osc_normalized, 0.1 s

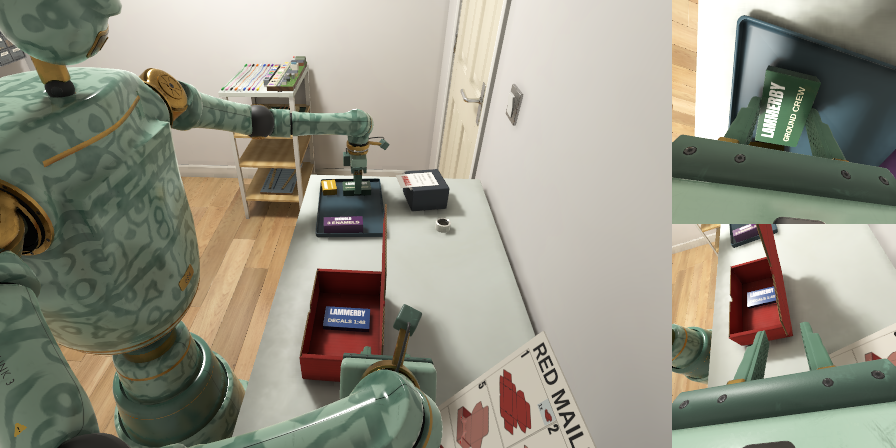R 549 -196 1043, -1 78 -62, 100 1 0, 39. L 461 566 868, -1 0 -100, 13 -99 0, 54. Base. Camera 529 -556 1552, -10 79 -60, 99 11 -3

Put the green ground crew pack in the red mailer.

[0.000, 0.000, 0.000, 0.000, 0.000, 0.000, 0.28, 0.002, 0.000, 0.051, 0.000, 0.000, 0.000, 0.04, 0.000, 0.000, 0.000]
